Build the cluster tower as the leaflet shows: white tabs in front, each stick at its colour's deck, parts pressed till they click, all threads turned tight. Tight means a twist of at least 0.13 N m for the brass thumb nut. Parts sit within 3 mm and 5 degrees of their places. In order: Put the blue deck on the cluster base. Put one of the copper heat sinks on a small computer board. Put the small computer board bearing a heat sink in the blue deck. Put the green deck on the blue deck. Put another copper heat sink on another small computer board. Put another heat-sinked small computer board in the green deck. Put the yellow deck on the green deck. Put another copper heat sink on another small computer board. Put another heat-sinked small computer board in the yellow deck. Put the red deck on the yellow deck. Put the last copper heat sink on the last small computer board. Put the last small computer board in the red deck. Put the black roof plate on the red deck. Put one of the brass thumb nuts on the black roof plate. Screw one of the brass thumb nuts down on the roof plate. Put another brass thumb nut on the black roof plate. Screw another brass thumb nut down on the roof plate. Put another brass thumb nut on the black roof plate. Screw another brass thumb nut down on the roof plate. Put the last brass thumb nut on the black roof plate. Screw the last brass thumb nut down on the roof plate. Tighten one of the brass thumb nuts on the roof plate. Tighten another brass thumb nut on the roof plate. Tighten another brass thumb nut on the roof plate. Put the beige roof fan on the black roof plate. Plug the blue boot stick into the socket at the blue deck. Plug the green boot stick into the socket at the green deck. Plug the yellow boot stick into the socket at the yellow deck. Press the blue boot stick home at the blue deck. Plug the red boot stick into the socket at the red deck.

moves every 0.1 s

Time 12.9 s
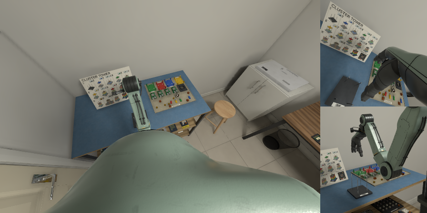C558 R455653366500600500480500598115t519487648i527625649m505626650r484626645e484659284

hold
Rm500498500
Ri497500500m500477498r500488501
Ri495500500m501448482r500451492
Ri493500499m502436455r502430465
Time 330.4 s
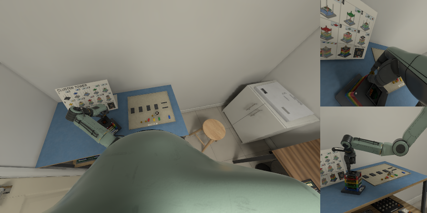C558 R385699351501600499537500593006t520539649i521574651m508554575r487552567e449650276

R500500501500462501500i500500499
R500501500500462501500t499498500i500501500
R500501500500464501500t499495499i499506499m500500502r500499502
R501500500500466501500i499505500m500499506r500499506
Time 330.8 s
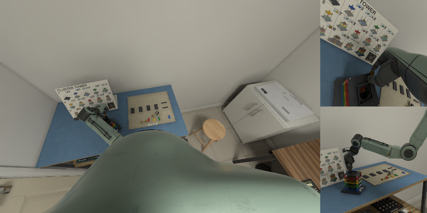C558 R385699351501600500481501598009t520537649i521575650m508554576r487551568e462657272

R501499500500467501500t500497500i500503500m500497507r500499506
R501500500500467501500m500500506r500499507
R500501500500468501500i500499500m500501505r500499506
R500500500500468501500m500501505r500498505
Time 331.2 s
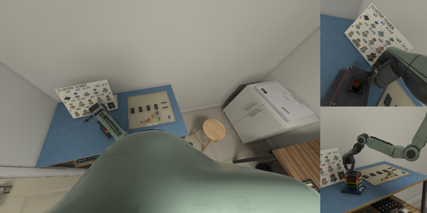C558 R385699352501600500437501577013t520534649i521579650m508553584r487550576e468659273

R500500500499468501500t500501500m500500503r500499503
R500500500499468501500m499500503
R500500501499468501500r500500501
R500500501499467501500m500500502
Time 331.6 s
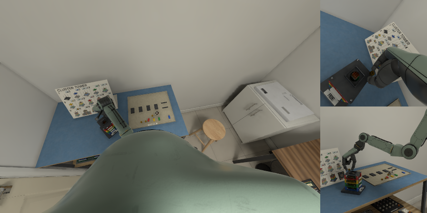C558 R385699351501600500408501539012t520534649i521578650m508553588r487548579e468657280

R500499501499465501500
R500500500499465501500
R500500500499464500500t500503500i500496500
R500499500499463500500t500505500i501494500
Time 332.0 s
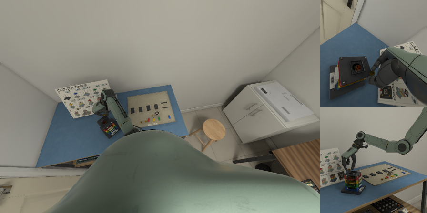C558 R385699351501600500401501486011t520535649i521577650m508553589r487548580e464650291

R500499501499463500500
R500499500499475500500t500504500i501494500
R501499500499492500500t500504500i500499500
R501500499499512500500t500501500i500497499
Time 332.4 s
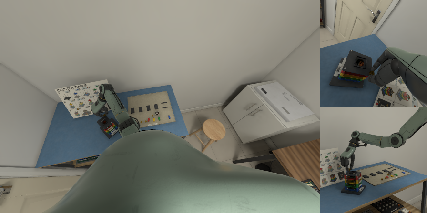C558 R385699351501600500412501452005t520539649i521573651m508553589r487548580e459642300

R501500499500528500500t500505498i501492497m500500499r500500499
R501500499500536500500t501510497i502486496m500500496r500500496
R500500500500537500500t501513496i502484495
R500499501501536501500t502512496m500500496r500500496
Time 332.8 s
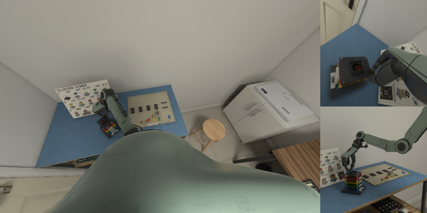C558 R385699351501600499400501499003t519540648i521572650m508553586r487548576e465652289

R501499501501535501500i502486495m500500496r500500497
R501499501501534500500t502513496m500500496r500500497
R501499500501532500500m500500496r500500497
R501499500501531500500m500500496r500501497
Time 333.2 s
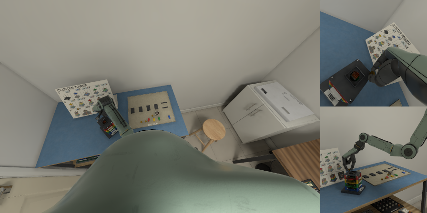C558 R385699351500600499412500548003t520541648i521572650m508553581r487549573e469658278

R501499500500531500500
R501499500500532500500m500500497r500501497
R501499500501532499500
R501499500501532499500m500501498r500501498
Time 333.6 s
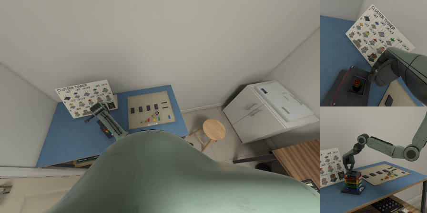C558 R385699351500600499445500584003t520541648i521572650m508553577r487550569e468659272

R501499500500532499500
R501499500500533499500r500502499
R501499500500534499500
R501499500500535500500
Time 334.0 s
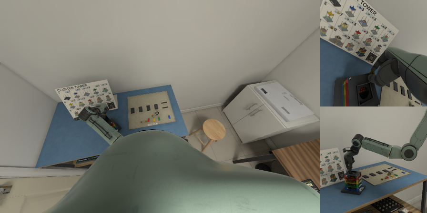C558 R385699351500600499493501600004t520540648i521572650m508554576r487552568e460657272

R501499500500537500500
R500499500500538499500
R500499500500538499500
R501499500500537499500t501512496i502488496
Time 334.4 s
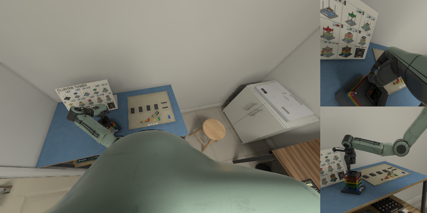C558 R385699352499600500548501588004t520540648i521571650m508554576r487552568e447648277

R501499500500515499500t501505499i501494499
R501499500500483499500t501500500i500501500
R501499499500465500500t501500500
R501499499500461500500t500499500i500501500
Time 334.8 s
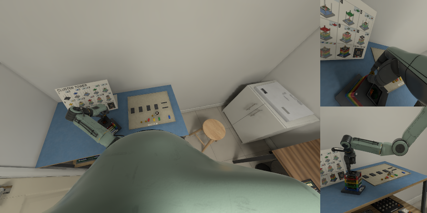C558 R385699352501600500539500592006t521539649i521573650m508554576r487552568e449650276

R501500500500461501500
R499500501500462501500t499498500i500501500
R499500500500464501500t499497500i499503499
R500500500500465501500
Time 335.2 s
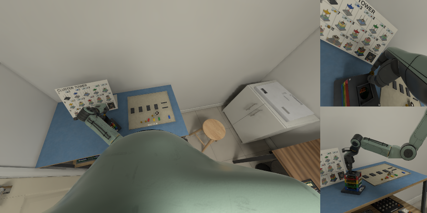C558 R385699351501600499483501599009t520537649i521575650m508554576r487552568e461657272

R501499500500466501500m500500502r500498504
R501499500500467501500
R500500500500467501500t499497500m500500502
R500500500500468502500m500500502r500499504
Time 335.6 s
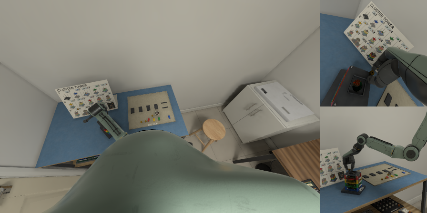C558 R385699351502600500438501578011t520535648i521577650m508554578r487550571e467659273

R500499500500477502500m500497506r500499505
Rm500499505r500499506
R499499500500498501500r500499504
Rm500500503r500500503
